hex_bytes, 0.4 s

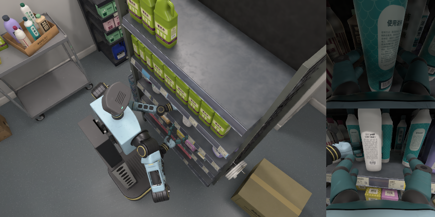R 68 1549 649, 69 0 72, 72 -1 -69, 111, tips 19 -63 131, 19 63 131, -19 63 131, -19 -63 131. L 136 1556 914, 91 0 41, 41 0 -91, 54, tips 19 34 130, 19 -36 131, -19 -36 131, -19 34 131. Base. Camera 1655, -3 88 48, 100 3 0

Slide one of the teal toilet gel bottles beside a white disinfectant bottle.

80080080080080080002580080080080080080080080080080080080080B802800800800800A56800800800800800800800800800800800800800800800
